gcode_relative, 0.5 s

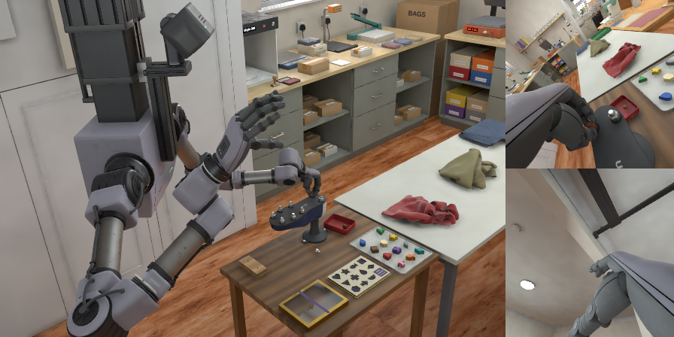R 430 -273 831, 91 40 9, 0 -23 97, 96, tips 15 -12 123, 26 105 124, 5 106 125, -16 106 122, -40 102 103. L 488 535 189, 4 3 -100, -62 -78 -5, 8, tips 11 -36 123, 21 -57 125, 5 -60 125, -12 -41 58, -27 -38 53. Base. Camera 514 -1243 1232, -13 88 -46, 99 11 -7

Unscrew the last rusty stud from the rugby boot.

T2 G91 G1 X2.6 Y-2.0 Z0.4 A-0.1 B0.1 C32.7 S0.0
T2 M100 (thumb) 1.5 0.7 -0.1
T2 M100 (ring) -0.2 -1.6 -0.6
T2 M100 (little) -0.4 -1.4 -1.5
